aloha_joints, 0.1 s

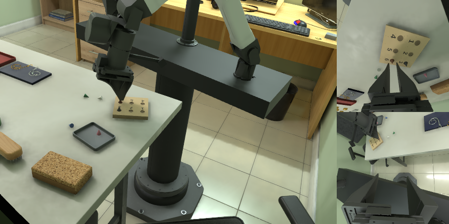R joints 62 -61 148 56 99 -120, 207 -162 184, 42 45 -79, 9 -89 -46, 75. L joints 31 36 88 41 91 1, 429 75 38, 22 -12 -97, 50 86 1, 18. Camera 998 587 508, -71 -43 -56, -58 81 11
[0.550, 0.632, 1.533, 0.720, 1.583, 0.021, 0.24, 1.085, -1.061, 2.588, 0.970, 1.734, -2.094, 1.00]

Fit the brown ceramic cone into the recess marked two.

[0.550, 0.635, 1.531, 0.720, 1.585, 0.035, 0.11, 1.085, -1.061, 2.588, 0.970, 1.734, -2.094, 1.00]
